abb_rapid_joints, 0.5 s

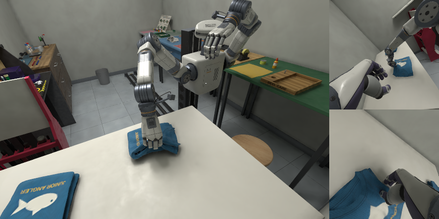R joints -5 137 -34 84 -26 43 162, 427 -641 853, -18 6 -98, 93 -31 -19, 2, tips 17 41 122, 21 59 126, 4 57 126, -13 52 122, -28 53 109. L joints 148 -14 -100 53 -19 55 165, 370 -306 1143, 5 -25 -97, -13 96 -25, 22, tips 15 -28 124, 21 -66 125, 4 -65 125, -13 -67 121, -28 -68 109. Torso joints 430. Base. Camera 853 -847 1362, -70 42 -58, 54 84 -5
T_ROB_R: MoveAbsJ [-4.6,136.5,-34.2,83.6,-25.9,43.0,162.4], vmax, fine, tool0;
T_ROB_R: g_MoveTo 1.8;
T_ROB_R: Set_thumb [16.6,41.1,122.5];
T_ROB_R: Set_index [21.2,58.5,125.9];
T_ROB_R: Set_middle [3.7,57.3,125.6];
T_ROB_R: Set_ring [-12.6,52.4,121.9];
T_ROB_R: Set_little [-28.0,52.7,109.3];
T_ROB_L: MoveAbsJ [147.8,-13.7,-100.4,52.7,-19.0,55.0,164.9], vmax, fine, tool0;
T_ROB_L: g_MoveTo 22.4;
T_ROB_L: Set_thumb [15.1,-28.1,124.3];
T_ROB_L: Set_index [21.2,-65.5,125.2];
T_ROB_L: Set_middle [4.4,-65.5,125.0];
T_ROB_L: Set_ring [-12.7,-66.5,121.3];
T_ROB_L: Set_little [-27.6,-68.0,109.4];
Set_torso [430.1];
Set_base [0.0,0.0,0.0];

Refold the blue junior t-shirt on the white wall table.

T_ROB_R: MoveAbsJ [4.0,138.2,-38.9,90.3,-26.3,36.5,161.6], vmax, fine, tool0;
T_ROB_R: g_MoveTo 0.0;
T_ROB_R: Set_thumb [18.0,59.9,114.1];
T_ROB_R: Set_index [20.1,43.1,119.7];
T_ROB_R: Set_middle [4.4,50.4,122.2];
T_ROB_R: Set_ring [-12.3,51.2,121.4];
T_ROB_R: Set_little [-27.9,53.1,109.3];
T_ROB_L: g_MoveTo 22.9;
T_ROB_L: Set_thumb [15.2,-27.5,124.5];
T_ROB_L: Set_index [21.2,-66.1,125.6];
T_ROB_L: Set_ring [-12.6,-66.6,121.3];
T_ROB_L: Set_little [-27.5,-67.5,109.4];
Set_base [0.1,0.0,0.0];
